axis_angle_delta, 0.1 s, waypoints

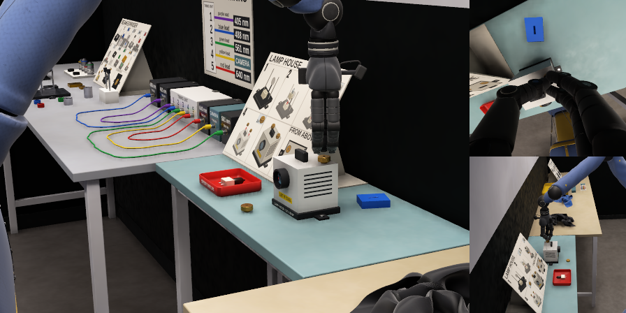R 803 13 149, 1 0 -100, -33 -94 0, 0, tips 0 -6 175, 15 6 178, -15 6 177. Base. Camera 170 -1401 525, 29 92 -25, 95 -31 -3

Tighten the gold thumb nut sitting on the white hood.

position: -0.1 0.0 -0.1; rotation: 0.00 0.00 1.00 34.3; thumb: 0.0 0.0 0.0; index: 0.0 0.0 0.0; middle: 0.0 0.0 0.0
base: 0.1 0.0 0.0
